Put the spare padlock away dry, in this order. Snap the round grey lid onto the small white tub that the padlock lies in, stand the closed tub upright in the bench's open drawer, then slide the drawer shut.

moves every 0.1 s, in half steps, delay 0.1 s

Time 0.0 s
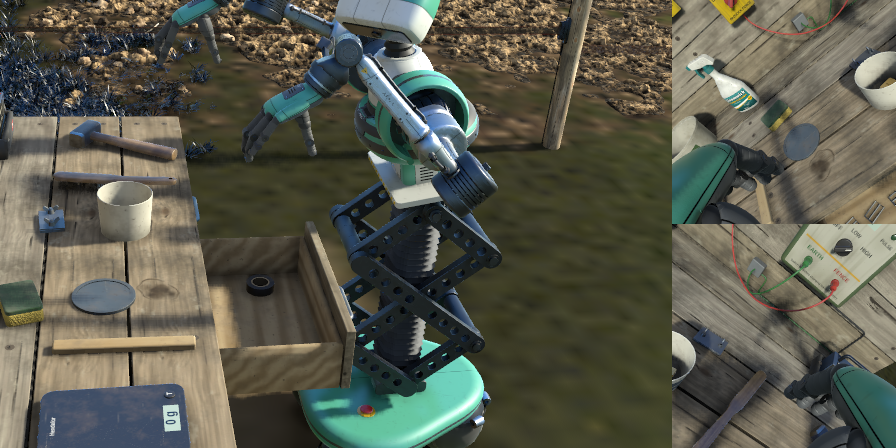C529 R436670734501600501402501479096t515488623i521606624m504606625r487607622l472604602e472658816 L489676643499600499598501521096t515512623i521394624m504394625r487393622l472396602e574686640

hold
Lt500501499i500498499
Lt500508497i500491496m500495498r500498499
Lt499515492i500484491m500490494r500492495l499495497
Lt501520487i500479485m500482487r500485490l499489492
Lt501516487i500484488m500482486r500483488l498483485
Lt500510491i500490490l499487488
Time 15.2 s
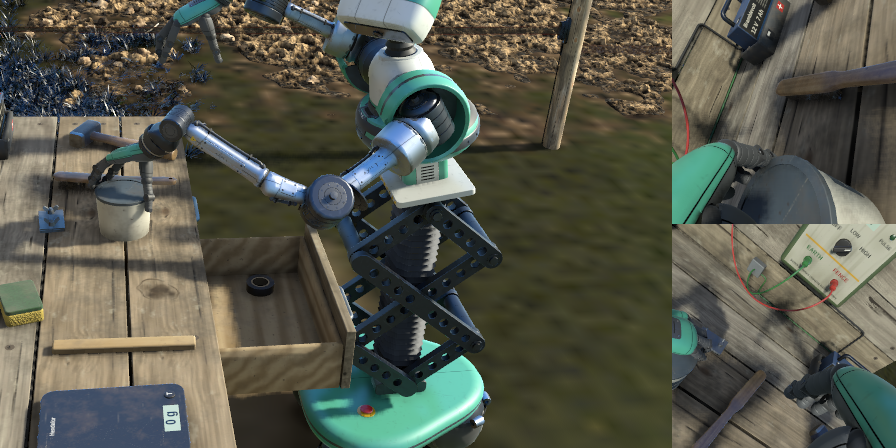C529 R437670734500600501402501479096t515488623i521606624m504606625r487607622l472604602e472658816 L410729684484597483583505445096t513521619i520383619m504380622r486386618l472399604e512716668

L500540494r500499500
L500540494i501506503m500499500r500499500
Lt501495502m500499500r500498499
hold
Lm500499500
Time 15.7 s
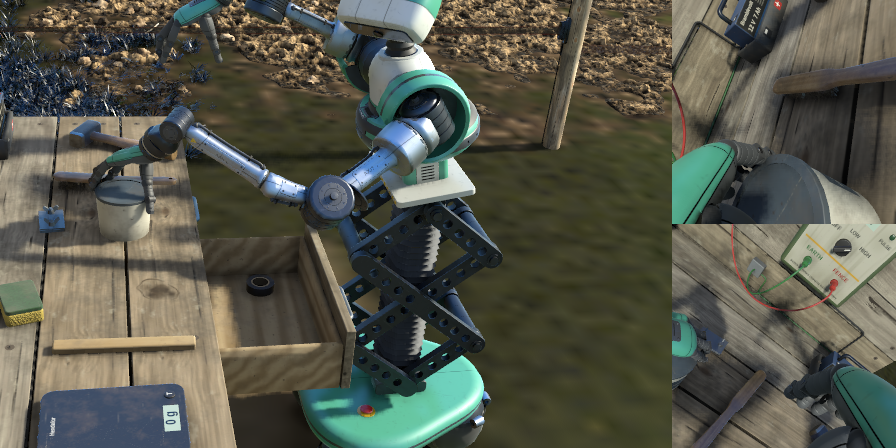C529 R437670734500600501402500479096t515488623i521606624m504606625r487607622l472604602e472658816 L411730684484597483583504445096t512523617i520380618m504379622r486384618l472399604e513716668

hold
L498528493499500496500t501497502i501505503
L499512491502500494500t500499500i500501500m500501500
L499498491506500494500t500500499i500499500m500500499l500499499
L501490492515502493500t500501499i500499499m500498499r500498499l500498499
L503486497524502493500t500502498i500498498m500497498r500497498l500497498
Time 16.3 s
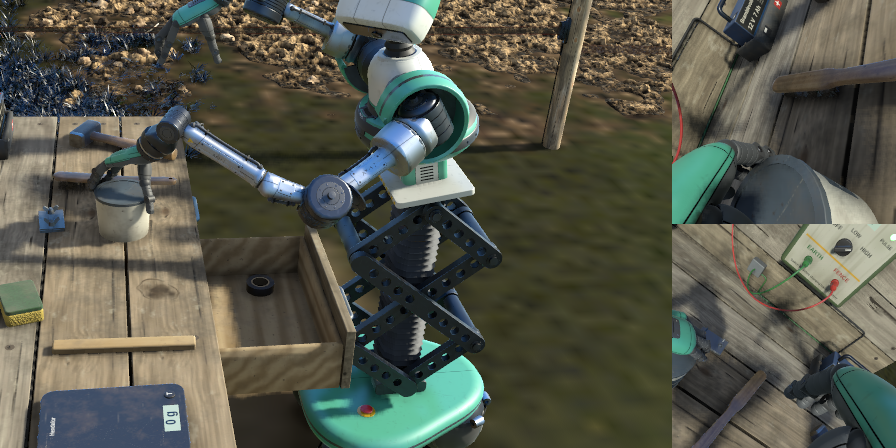C529 R436670734501600501402501479096t515488623i521606624m504606625r487607622l472604602e472659816 L411730683487598486584503445096t512524617i521379617m504378621r486383617l472399604e512715668

L507486498525500494500t500503499i500497498m500497498r500497498l500496498
L508494501521500495500t501506496i500495496m500497495r501494495l500489492
L506500502514500496500t502504497i500499497m500499495r501496496
L502502501508500496500t502500499i500501499m500502497r501499498
Li500503501l500495496
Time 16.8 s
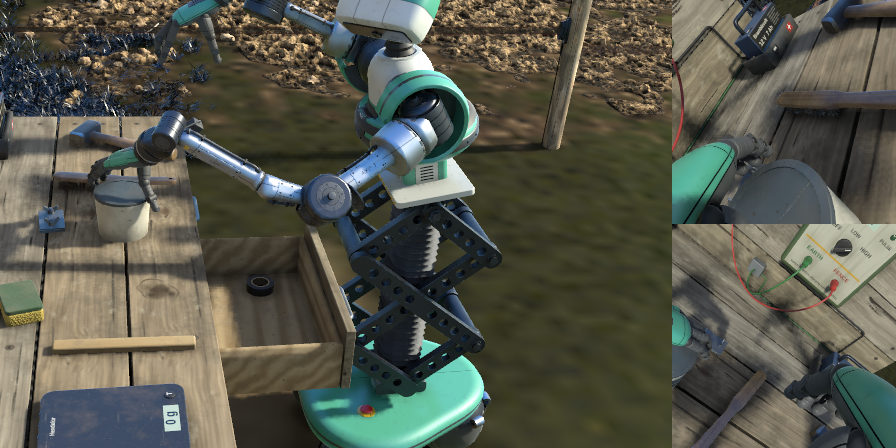C529 R436670734501600501402501479096t515488623i521606624m504606625r487607622l472604602e472658816 L412728684492600504583509446096t513530613i521376613m504375616r487376612l472388596e511715669

Lt501498501m500503500l499496496
Lr500501500l499496496
hold
L500498500
L500494500i500501500
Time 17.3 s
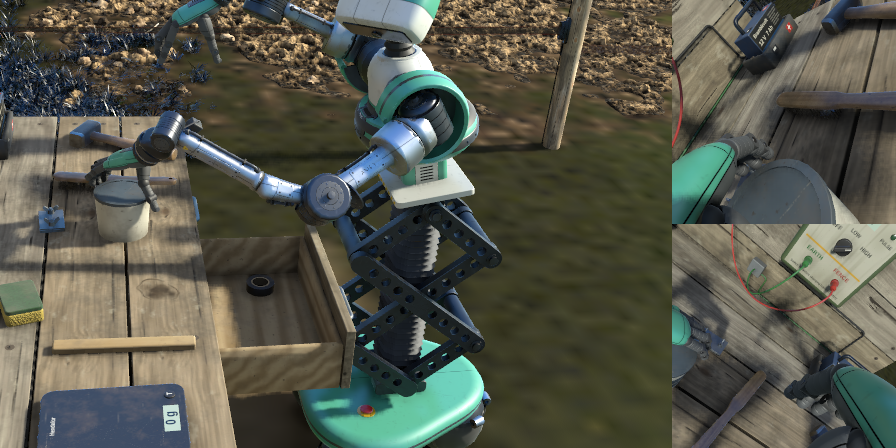C529 R436670734501600501402501479096t515488623i521606624m504606625r487607622l472604602e472658816 L412728684492600505584509446096t514528614i521378614m504379615r487378612l471382591e511714669

L502492501
hold
hold
hold
Lt501496503i500503503m500504503r500503503l501502502
Lt501495504r500504503l501503503
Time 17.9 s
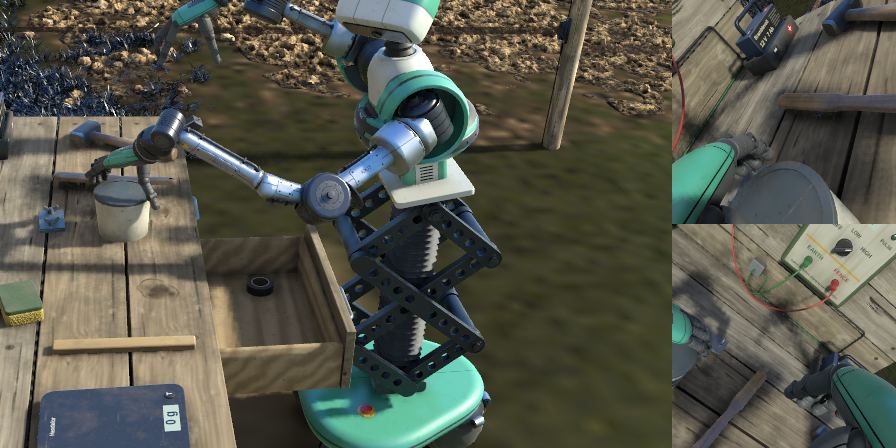C529 R436670734501600501402501479096t515488623i521606624m504606625r487607622l472604602e472658816 L412727684492600505584509446096t515528614i521380614m504379615r487378612l471382591e511714669

Lt500496503i501504504m500504504r500505503
Lt500497501i501506504m500504503r500505503l500504503
Li500507504m500505503r500504503l500504504
Lt500498501i500508504m500506503r500504503l500504504
Lt500498502i500507504m501500500r500504503l500505504
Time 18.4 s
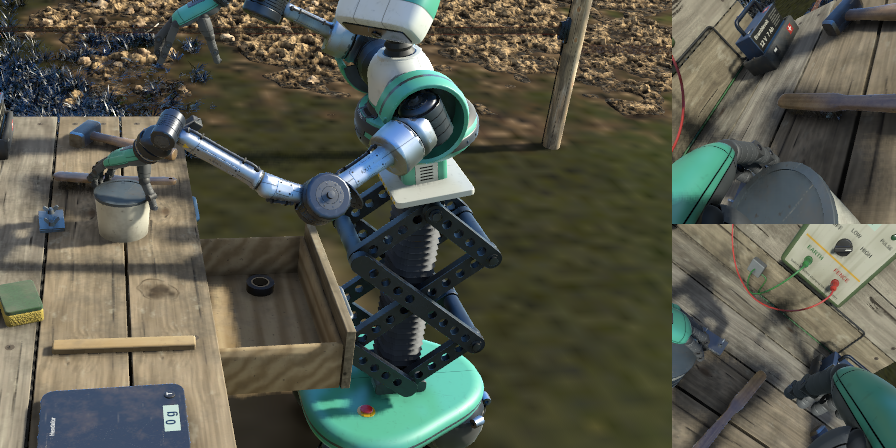C529 R436670734501600501402501479096t515488623i521606624m504606625r487607622l472604602e472658816 L412727684492600505584509446096t515522617i521388621m504386621r488386617l472388596e511714669

Lt500497502i500501500m500498499r500505503
Lt500497502i500499499r500505503l500505504
Li500500499m500501500r500506502l500504502
Lt500493502i500507503m500503501
L500502500500500500500t500487503i500510503m500504501r500502500
Lt500482504i499512504m500505501r500503501
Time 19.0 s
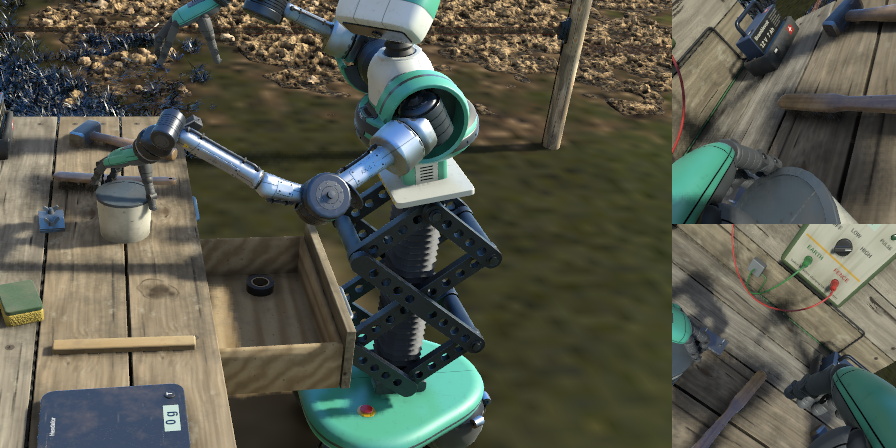C529 R436670734501600501402501479096t515488623i521606624m504606625r487607622l472604602e472658816 L412727684492600505583509446096t515519620i521391623m504387621r488393621l473397603e511714669

Li499513504r500502501
Lt499488503i499515505r500505501
Lr501506502
Li499515505
Li500513504r501504501
Lt498487503r501505501
L500498500i499514504
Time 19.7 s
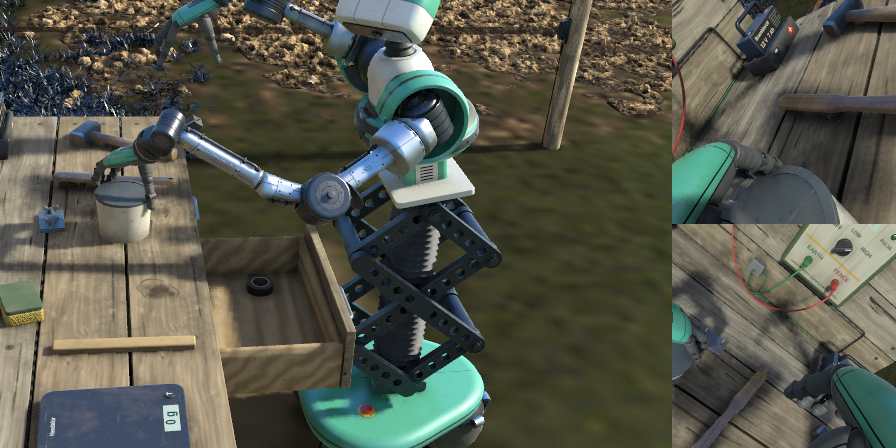C529 R436670734501600501402501479096t515488623i521606624m504606625r487607622l472604602e472658816 L412727684492600505583509446096t516515621i522391623m504389622r487392621l472397603e511714669

L500484500
L500472500
L500468500
L502474501t498488502
L502484501
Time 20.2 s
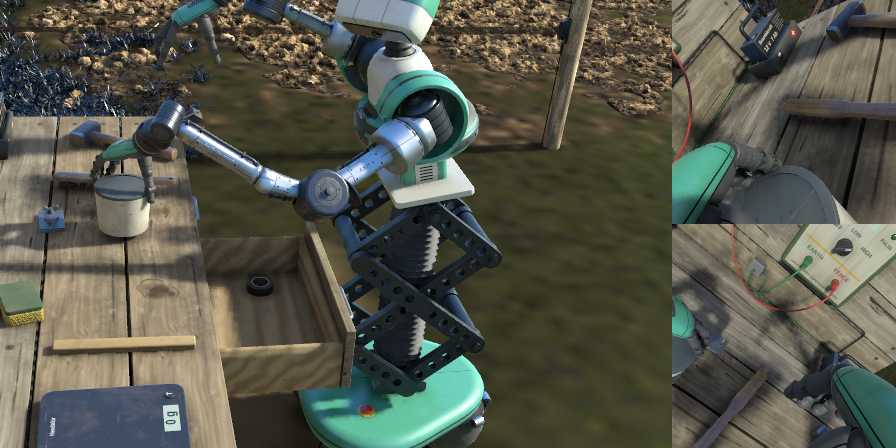C529 R436670734501600501402501479096t515488623i521606624m504606625r487607622l472604602e472658816 L412722684492600505584509446096t515515621i521391623m504389622r488391621l472397603e510712669

hold
Lt497490502i499515505
hold
hold
hold
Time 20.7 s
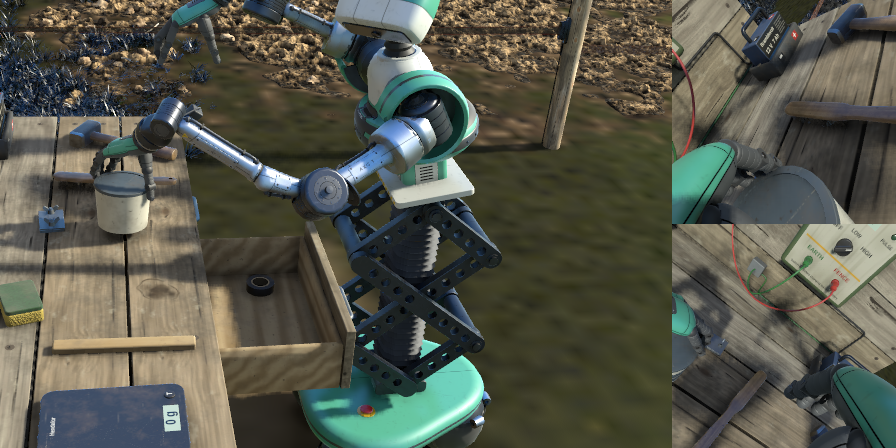C529 R436670734501600501402501479096t515488623i521606624m504606625r487607622l472604602e472658816 L412721684492600505584509446096t515514621i521391623m504389622r487391621l472397603e509711669

L504496499
L520482497
L542470489500502500500
L574476482502504501500t498491502m501503501r501507502
L598490475502506501500
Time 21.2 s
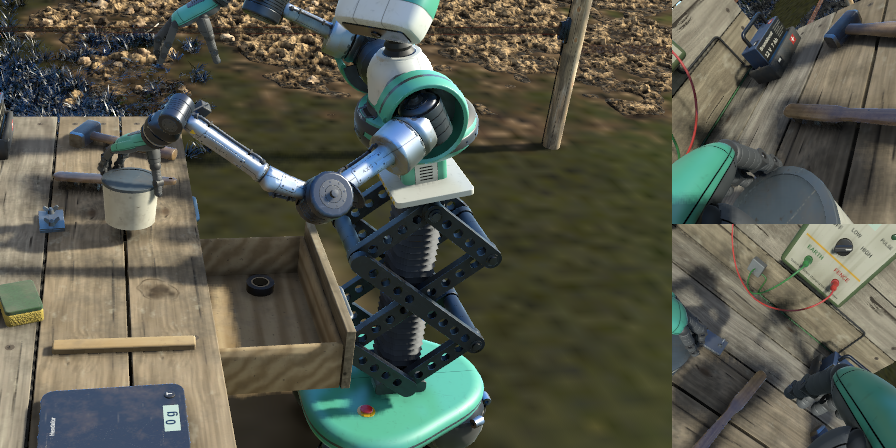C529 R436670734501600501402501479096t515488623i521606624m504606625r487607622l472604602e472658816 L418717683492600505583510445096t515515621i521391623m504389622r487391621l472397603e512712666

L611498473500506500500
L614498472501506498500
L613500474501506498500
L611500473501506498500
L612500471501506498500
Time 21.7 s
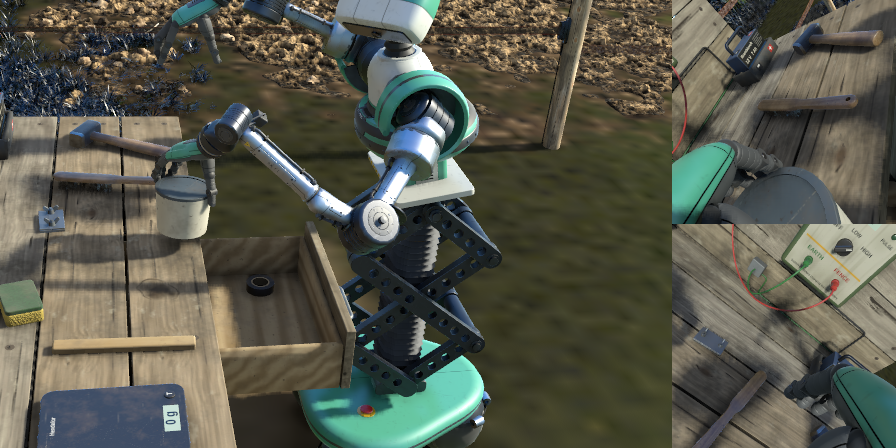C529 R436670734501600501402501479096t515488623i521606624m504606625r487607622l472604602e472658816 L447717676491599505580510441096t515515621i521392623m504389622r488392621l472397603e534719654

L614500470501508498500
L614498472501508498500
L611500473501506496500e588522503
L607514474501506496500e574544524
L597532477501508498500
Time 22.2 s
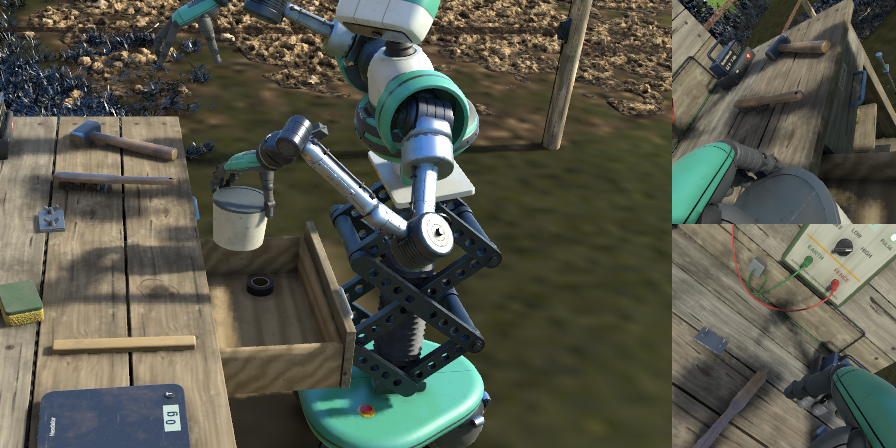C529 R436670734501600501402501479096t515488623i521606624m504606625r487607622l472604602e472658816 L476717669492599506576510436096t515515621i521392623m504389622r488392621l472397603e560722649

L572556483501508498500
L544576488501508498500
L521588495501508498500
L507590498501508498500
L502592501498506499500
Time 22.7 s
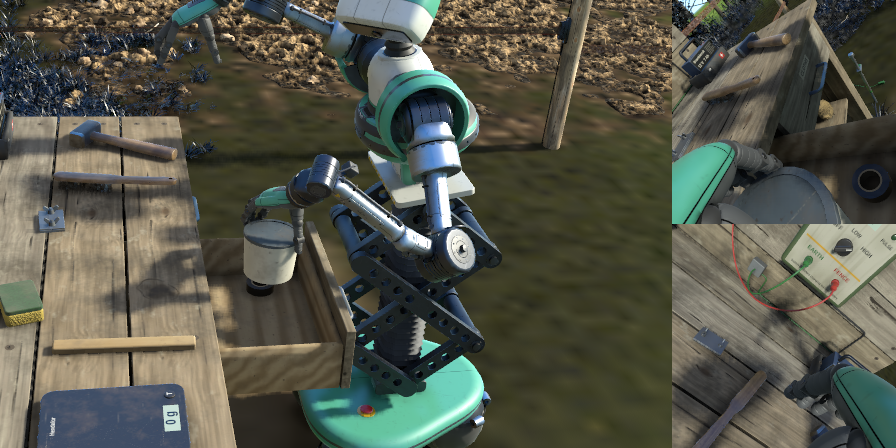C529 R436670734501600501402501479096t515488623i521606624m504606625r487607622l472604602e472658816 L490738666493599507571510430096t515515621i521392623m504389622r488392621l472397603e576737662

L500592500498506499500
L501590503500506500500
L501584503500506500500
L502568501500506500500
L500548500
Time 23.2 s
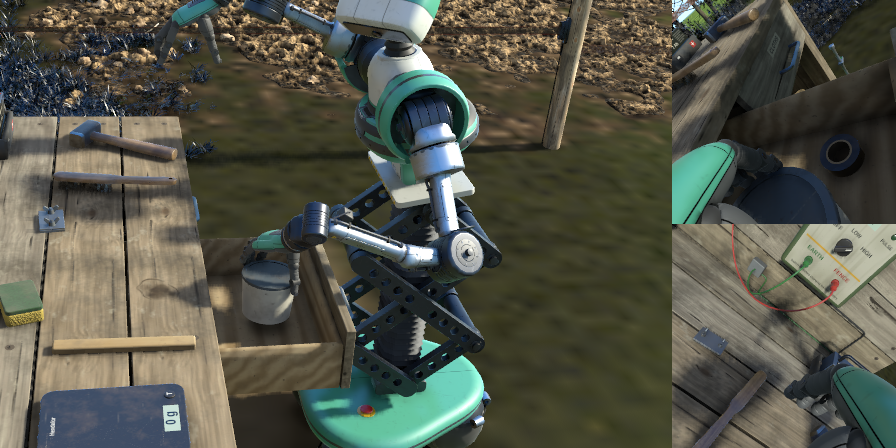C529 R436670734501600501402501479096t515488623i521606624m504606625r487607622l472604602e472658816 L490760666494600507568509427096t515515621i521392623m504389622r488392621l472397603e580741668

L500524500t499490502m500503501r501508502
hold
hold
hold
hold
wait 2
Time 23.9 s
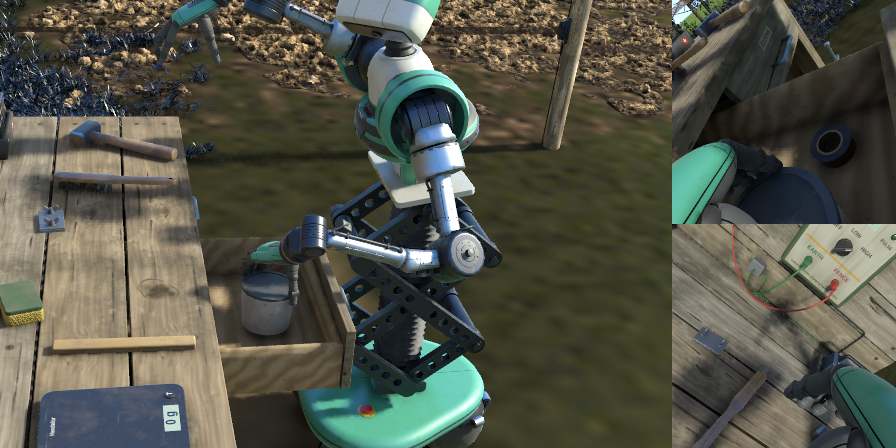C529 R436670734501600501402501479096t515488623i521606624m504606625r487607622l472604602e472658816 L490764666494600507567509426096t516515621i521392623m504390622r487392621l472397603e581742670

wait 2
L500504500
L500510500
L501512503
L501510503
L502510501t497490502
L500498500
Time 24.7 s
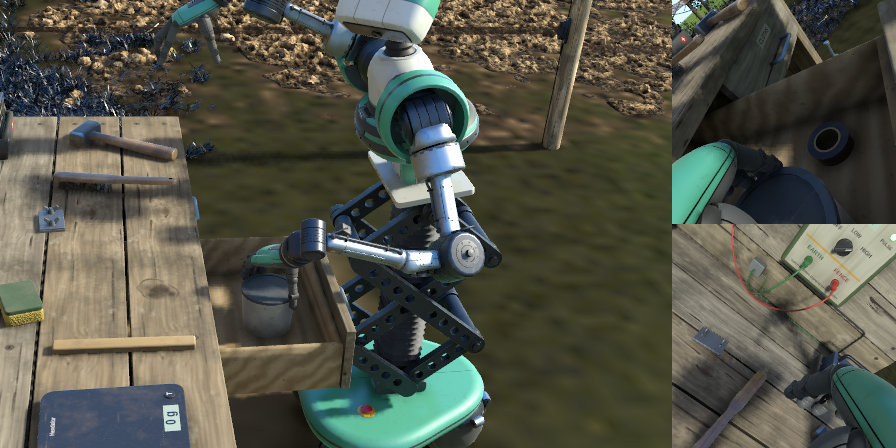C529 R436670734501600501402501479096t515488623i521606624m504606625r487607622l472604602e472658816 L490767666494600507567510426096t516515621i521392623m504390623r487392621l472397603e582742670

hold
L500498500
hold
hold
hold
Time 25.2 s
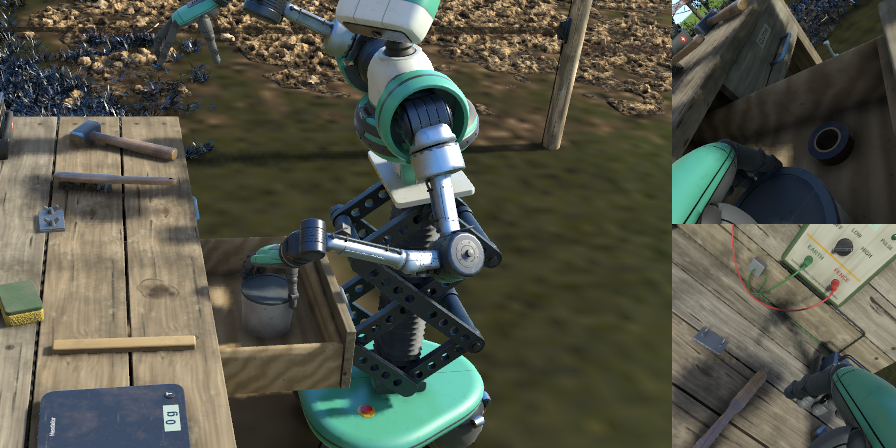C529 R436670734501600501402501479096t515488623i521606624m504606625r487607622l472604602e472658816 L490766666494600507567509426096t516515621i521392623m504390623r487392621l472397603e581742670

L500500500t497493501i499511503m500502500r501506502l500501501
Lt499498500i500504501m500501500r500502501l500500501
Lt500501500i500499500m500499500r500499500l500499500
Lt500502499i500498499m500499499r500499499l500498498
Lt500501499i500498499m500498499r500498498l500499499
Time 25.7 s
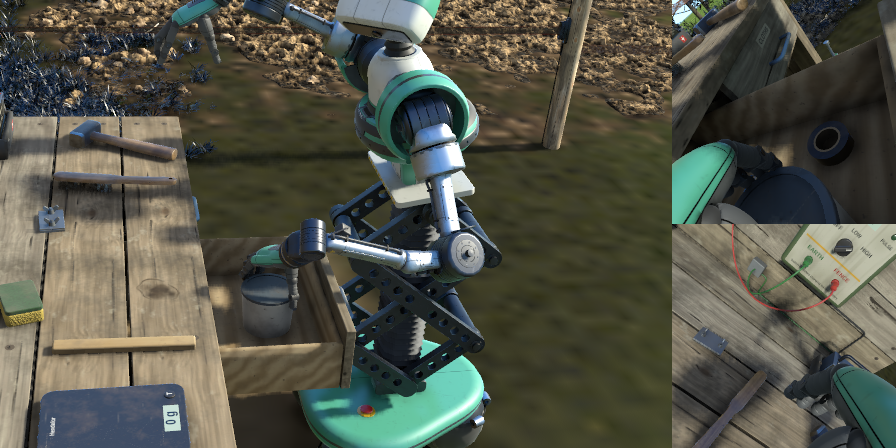C529 R436670734501600501402501479096t515488623i521606624m504606625r487607622l472604602e472658816 L490767666494600507567509426096t515517621i521391623m504389622r487391621l472397603e581742670

Lt500501499i500498499m500497498r500498498
Lt500504498i500493496m500494496r500493496l499491494
Lt500510495i500488492m500489493r500489493l499485489
Lt499509495i500491493m500492495l499488491
Lm500497498r500494496
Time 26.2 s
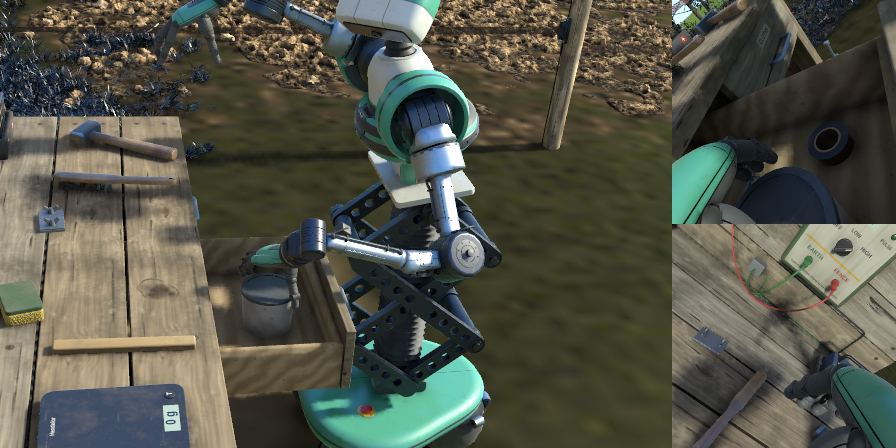C529 R436670734501600501402501479096t515488623i521606624m504606625r487607622l472604602e472658816 L490766666494600507567509426096t515526616i522380615m504378615r487380614l473388597e582742670

Ll499496497
Lt500500499
L500496500l499496496
L502472501499498502500l499496496
L503444499499496504500
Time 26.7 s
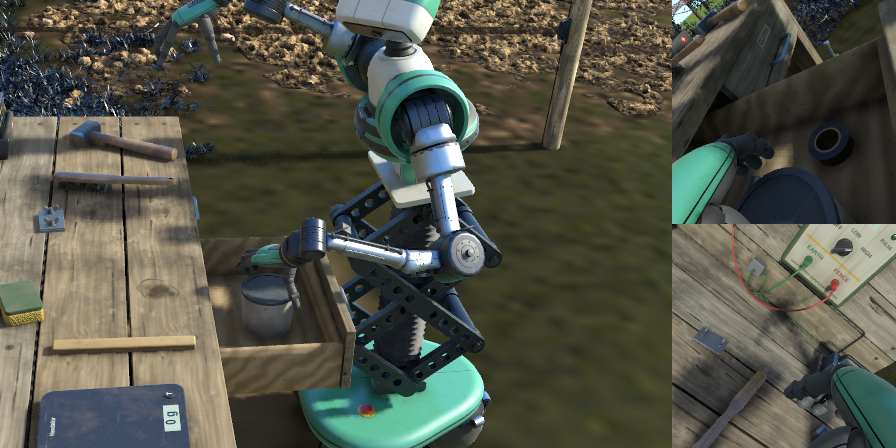C529 R436670734501600501402501479096t515488623i521606624m504606625r487607622l472604602e472658816 L490764666493600507567510427096t515527614i522379614m504378615r487378612l472385594e582742670

L503422499501494504500
L504412499501492504500
L522420491500488506500
L546438482500482511500
L577472474501478515500
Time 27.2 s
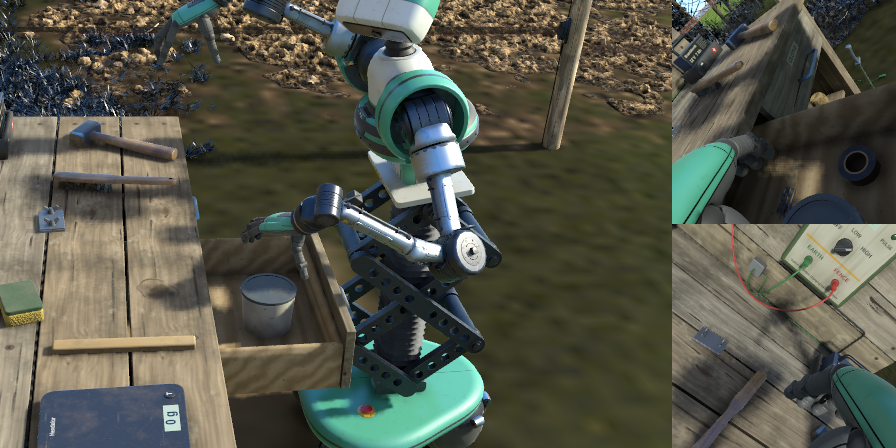C529 R436670734501600501402501479096t515488623i521606624m504606625r487607622l472604602e472658816 L493746665488599506572513432096t514527614i522378614m504378615r487378612l472384593e582740668

L599500467501476515500
L611518463501474515500e567528610
L611522463501474515500
L611524463499474515500e562500602
L611524463499474515500e563484592
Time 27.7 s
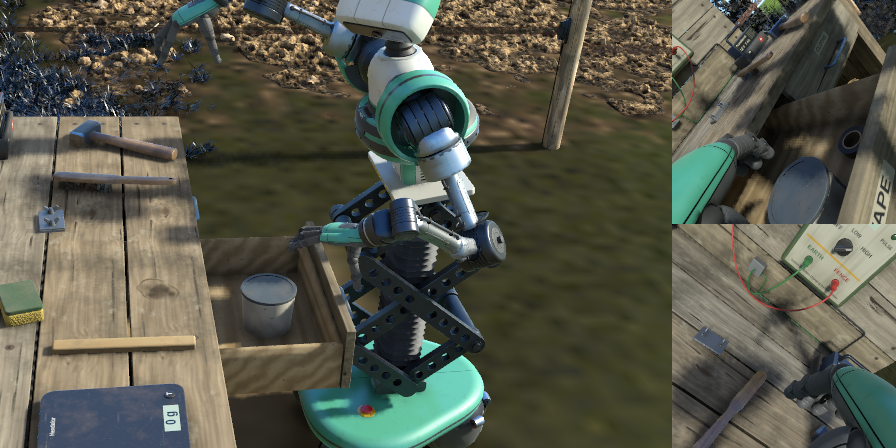C529 R436670734501600501402501479096t515488623i521606624m504606625r487607622l472604602e472658816 L519746656471596502583526450096t514527614i522378614m504378615r487378612l472384593e598747691

L611522463499474515500e544484585
L609522462499474515500m500499500
L608526464501474515500
L599536465501474515500e517488555
L569558473501482509500e531472538
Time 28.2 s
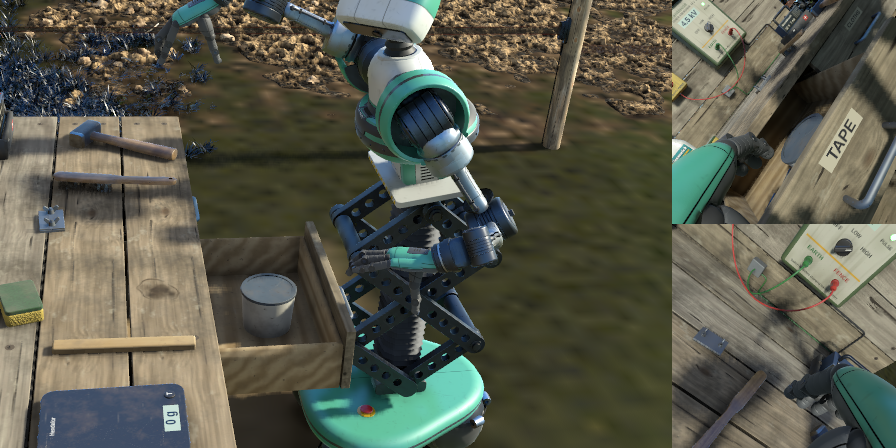C529 R436670734501600501402501479096t515488623i521606624m504606625r487607622l472604602e472658816 L547752646458590493587538470096t514527614i522378614m504378615r487378612l472384593e607744713

L535578485499490504500e540462520
L509590493e540462508
L496590499e524478498
L492574499501500498500e504496495
L494552500
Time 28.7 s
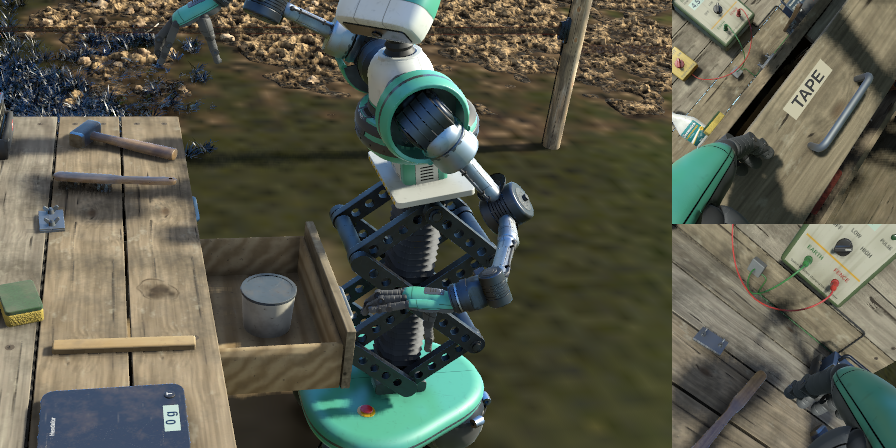C529 R436670734501600501402501479096t515488623i521606624m504606625r487607622l472604602e472658816 L553773643455589490588541476096t514527614i522378614m504378615r487378612l472384593e615737718

L496528501
hold
hold
hold
L482498496
L467498493
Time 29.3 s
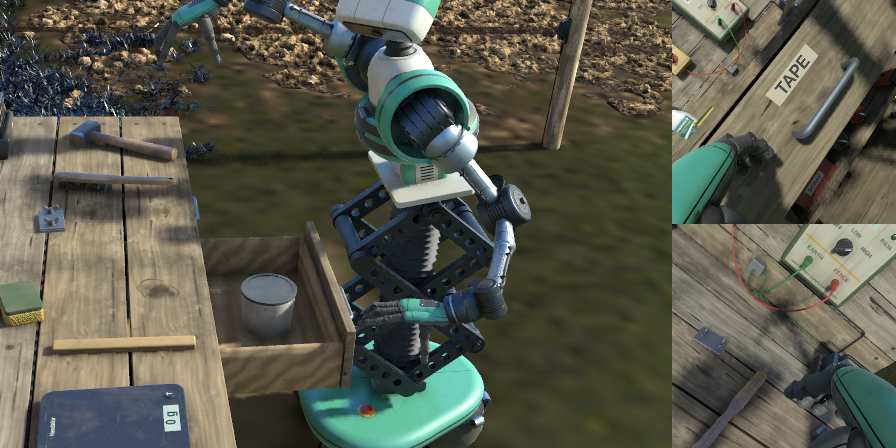C529 R436670734501600501402501479096t515488623i521606624m504606625r487607622l472604602e472658816 L552778643456589490588541476096t514527614i522378614m504378615r487378612l472384593e614738718

L458498492
L456500491
L451500489
L438500489r497495498
L419504484r496490496
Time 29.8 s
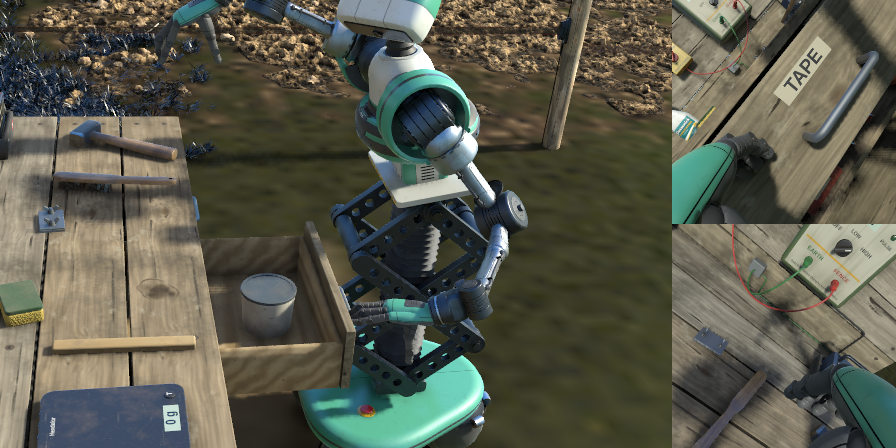C529 R437670734500600501402500479096t515488623i521606624m504606625r487607622l472604602e472658816 L544777641455589490588542476096t514527614i522378614m505380616r491385615l472384593e612740714

L401504480r496488495
L397504479m499495498r495487494
L398504481r495486494e478510441
L402502483r494485493e479506440
L405502481m499495499r493485493
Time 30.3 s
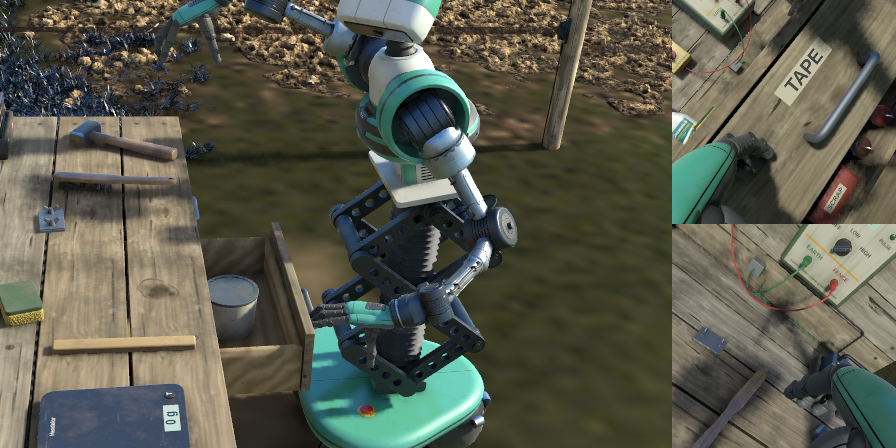C529 R437670734500600501402501479096t515488623i521606624m504606625r487607622l472604602e472658816 L522778636454588490587543476096t514527614i522378614m505380615r491385614l472384593e605745704

L405502481r493484493
L403500481m499496499r492483492
L401500480t501501500m499496499r491482491
L401500480r490482491l500498498
L403500481499500497500r490481490
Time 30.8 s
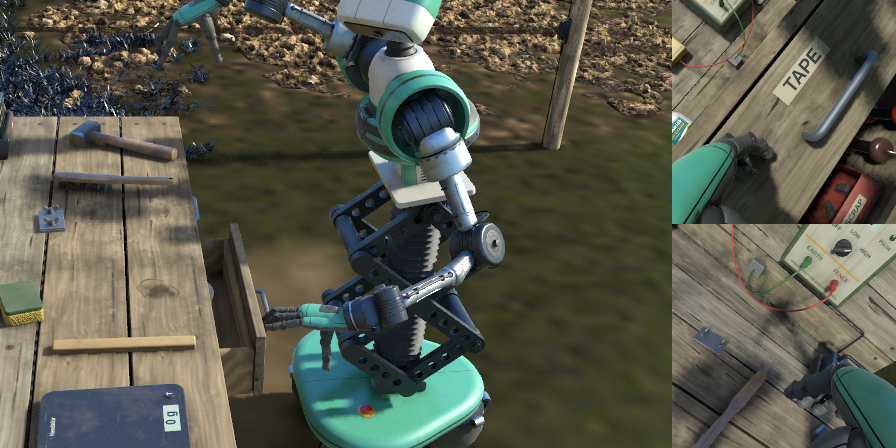C529 R437670734500600501402500479096t515488623i521606624m504606625r487607622l472604602e472658816 L500778631454589491587542476096t515527614i522378614m504378615r490383613l472384593e595748691

L409498483r489481489
L424498486m500499500r489481489
L445496489m500501500r490480488
L467496493m501503501r490480488
L480496495r491480487
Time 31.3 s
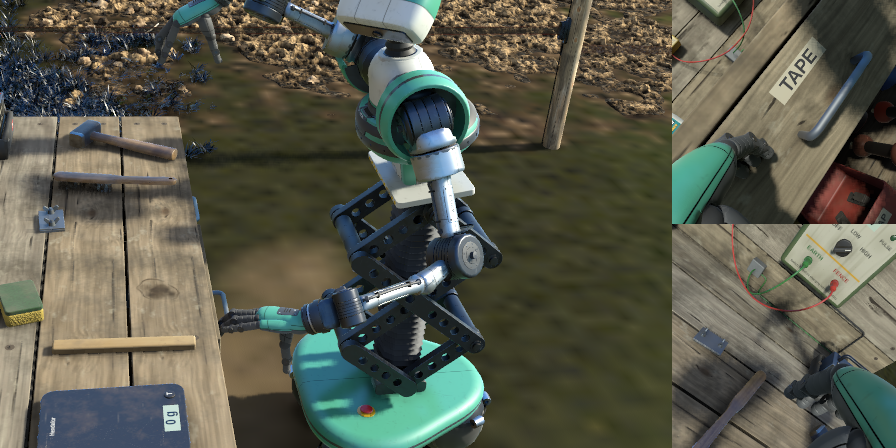C529 R437670734500600501402501479096t515488623i521606624m504606625r487607622l472604602e472658816 L482778627455589491587542475096t515528614i522378614m503375615r488380613l472383592e583749682

hold
hold
Lr490480486
L484494497
L480494497
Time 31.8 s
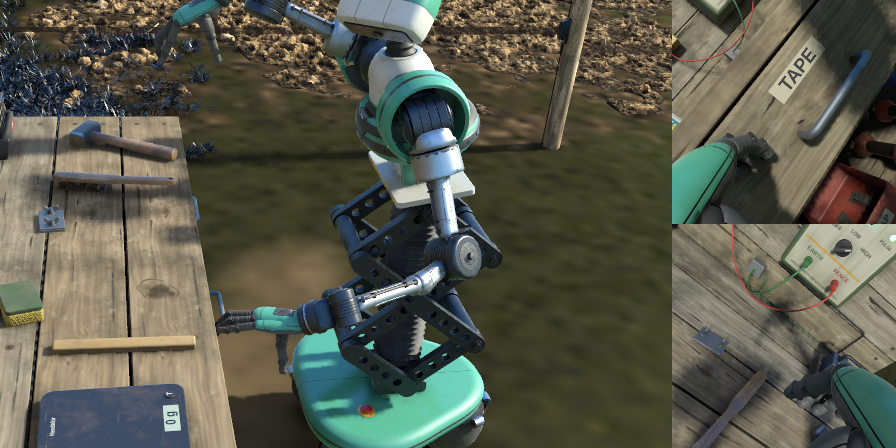C529 R437670734500600501402501479096t515488623i521606624m504606625r487607622l472604602e472658816 L481779627455589490588542475096t515528614i522378614m504378615r488379613l472383592e582749681

L476494496r490479485
L476494496
L476494496
L476494496r491479484
L476494496r491478484
